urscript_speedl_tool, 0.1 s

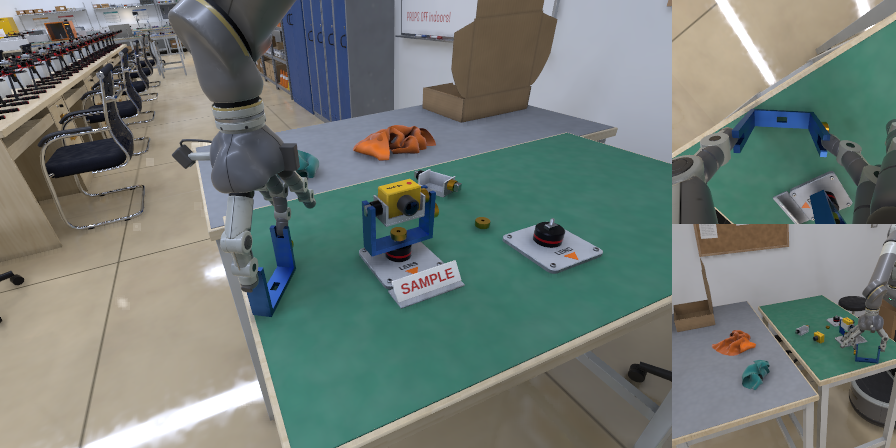R -123 298 440, 0 100 0, 22 0 97, 104, tips 0 -70 177, 30 120 161, 0 58 179, -30 120 161. Camera 384, -4 52 85, 100 8 0

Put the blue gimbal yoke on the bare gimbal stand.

speedl(in_tool([0.002, 0.003, -0.008, 0.00, 0.00, 0.00]), a=5)
rq_move(108)
set_thumb([0.000, 0.023, -0.003])
set_index([0.000, -0.030, 0.026])
set_middle([0.000, -0.029, -0.004])
set_ring([0.000, -0.030, 0.026])
